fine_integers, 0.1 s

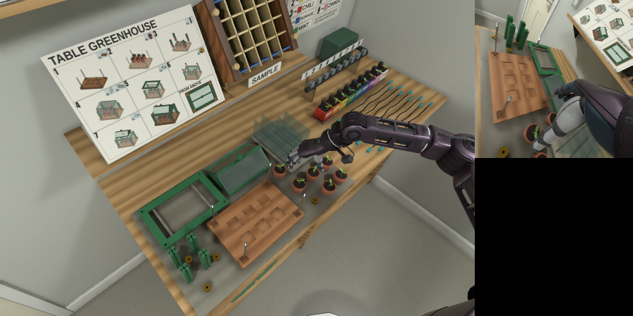R 576 -71 204, -7 -1 -100, 64 77 -6, 81, tips 13 -10 103, 18 89 104, 3 90 105, -11 90 102, -24 88 86. Base. Camera 237 374 926, 52 -31 -80, -49 -87 2
57588,-7053,20426,-10527,-28885,545,8060,1258,-1029,10331,1774,8901,10427,332,8964,10527,-1053,8993,10217,-2366,8787,8575,0,0,0

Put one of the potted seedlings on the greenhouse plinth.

59311,-8947,17548,-9531,-29737,153,8060,1253,-1026,10332,1776,8898,10428,330,8960,10528,-1056,8989,10218,-2367,8783,8577,-1,0,0
